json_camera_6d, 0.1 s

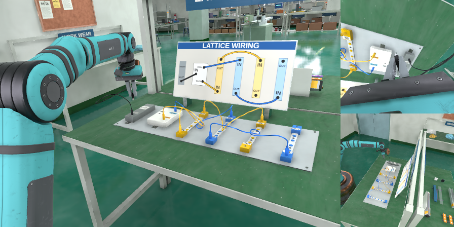R -167 -90 1085, 9 84 53, -99 5 9, 11. Camera 503, -9 -92 -39
{"arm": {"position": [-0.167, -0.090, 1.085], "rotation": [-0.044, 0.534, -0.844, -0.995, 0.054, 0.086], "gripper": 0.011}}

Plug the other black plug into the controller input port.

{"arm": {"position": [-0.140, -0.113, 1.111], "rotation": [-0.165, 0.676, -0.719, -0.975, 0.000, 0.223], "gripper": 0.000}}
